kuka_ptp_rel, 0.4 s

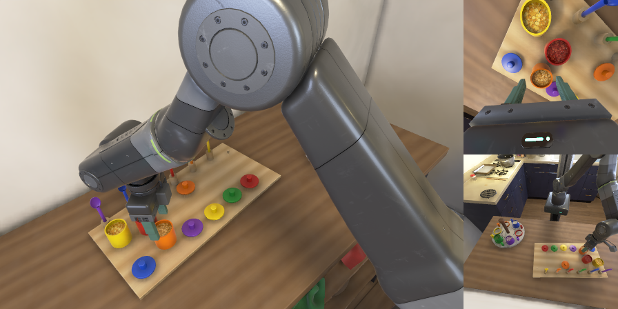R joints -34 50 73 0 57 160, 569 266 87, 0 0 -100, 81 -59 0, 62. Torso joints 503. Base. Camera 99 313 631, 68 -36 -64, -52 -85 -7

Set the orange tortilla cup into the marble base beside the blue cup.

PTP_REL {A1 0.20, A2 -0.12, A3 0.26, A4 -0.01, A5 -0.13, A6 -0.20}
